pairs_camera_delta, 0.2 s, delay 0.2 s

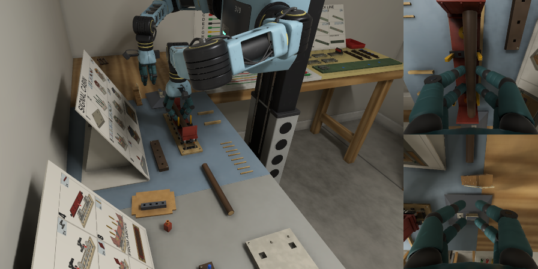R -225 -229 1152, -4 81 58, -37 -55 75, 15, tips 19 -16 131, 19 16 131, -19 15 131, -19 -16 131. L -82 -73 980, -4 82 57, -95 15 -28, 13, tips 19 14 131, 19 -15 131, -19 -14 131, -19 15 130. Base. Camera 588, 4 -82 -58

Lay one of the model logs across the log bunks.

R: position x=+0 y=+0 z=+0 grip=+1 index index_x=+0 index_y=+0 index_z=+0 middle middle_x=+0 middle_y=+0 middle_z=+0 ring ring_x=+0 ring_y=+0 ring_z=+0 | L: position x=+0 y=+5 z=+3 grip=-13 thumb thumb_x=+0 thumb_y=-11 thumb_z=-4 index index_x=+0 index_y=+18 index_z=-8 middle middle_x=+0 middle_y=+17 middle_z=-7 ring ring_x=+0 ring_y=-17 ring_z=-8 | base forward=+0 left=+0 turn_left=+0.0
